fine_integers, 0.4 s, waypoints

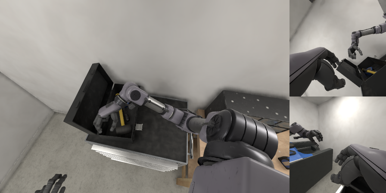R 441 -149 1239, -15 63 -76, 74 58 33, 36, tips 15 21 124, 23 73 125, 5 72 125, -11 40 66, -27 38 59. L 448 93 1271, 37 -67 -64, -16 63 -76, 44, tips 15 -18 124, 23 -76 125, 5 -76 125, -11 -40 66, -27 -38 59. Base. Head -63 57. Camera 191 -63 1814, 25 -49 -84, -89 -45 0
44146,-14912,123941,-10119,-24104,-7739,3612,1488,2134,12413,2279,7267,12529,500,7224,12509,-1128,3978,6592,-2706,3765,5914,44835,9330,127126,-4457,25814,-11552,4357,1488,-1773,12406,2314,-7634,12522,500,-7626,12505,-1132,-4018,6556,-2708,-3777,5929,0,0,0,-11064,9903

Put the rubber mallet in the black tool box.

42276,-10806,127854,-9072,-23185,-9649,3605,1499,2164,12407,2297,7254,12529,500,7273,12509,-1145,3976,6538,-2727,3773,5886,44839,9355,127132,-4472,25803,-11515,4367,1497,-1773,12407,2332,-7666,12515,500,-7603,12496,-1158,-4079,6504,-2724,-3768,5892,-5,4,1,-11057,9903
